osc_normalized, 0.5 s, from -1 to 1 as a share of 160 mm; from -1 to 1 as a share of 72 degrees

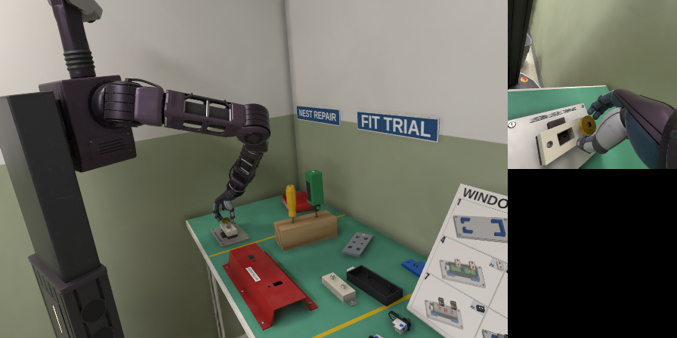R 391 -69 57, 0 0 -100, -17 98 0, 39, tips 13 14 105, 20 65 105, 5 65 106, -8 33 55, -18 32 50. Base. Camera -312 -929 549, 68 67 -28, 67 -73 -11

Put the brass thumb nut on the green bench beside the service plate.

[-0.002, -0.003, 0.003, -0.001, 0.000, -0.006, 0.57, 0.002, 0.078, -0.001, 0.000, -0.079, 0.000, 0.000, -0.077, 0.000, 0.000, 0.000, 0.000, 0.000, 0.000, 0.000, 0.000, 0.000, 0.000]
